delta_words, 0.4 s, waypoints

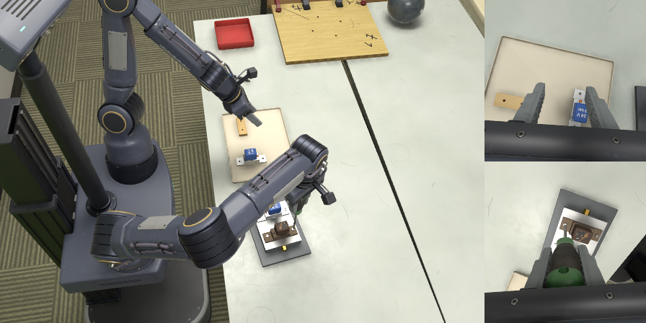R 145 1021 588, 0 100 0, -76 0 -65, 31. L 36 1050 921, 54 84 8, 26 -8 -96, 51. Base. Camera 1220, 0 82 58, 100 0 0

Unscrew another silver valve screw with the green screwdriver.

R left 1 cw 50 close 31 L right 0 B500500500
